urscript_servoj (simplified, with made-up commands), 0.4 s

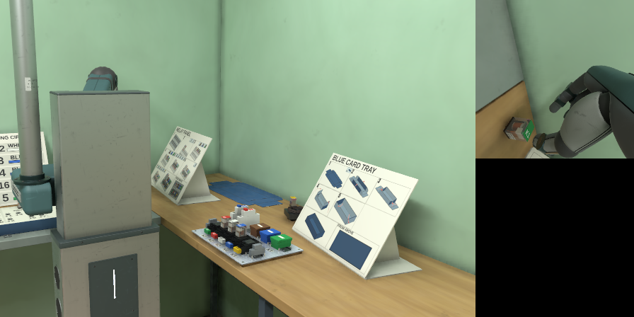R joints 26 61 78 -10 -50, 721 -337 87, 15 -59 -79, 98 21 4, 22, tips 15 21 124, 16 73 126, 6 43 74. Torso joints 679. Base. Camera -1361 367 556, 83 -52 -19, -53 -85 2
servoj([0.4498, 1.0563, 1.3551, -0.1805, -0.8741])
rq_move(195)
set_thumb([0.015, 0.021, 0.124])
set_index([0.016, 0.073, 0.126])
set_middle([0.006, 0.043, 0.074])
set_torso([0.679])
set_base([0.000, 0.000, 0.0000])

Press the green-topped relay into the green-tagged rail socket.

servoj([0.4874, 1.0525, 1.3549, -0.1813, -0.4182])
rq_move(208)
set_thumb([0.015, 0.024, 0.124])
set_index([0.016, 0.070, 0.125])
set_middle([0.006, 0.043, 0.073])
set_base([0.000, 0.000, 0.0001])
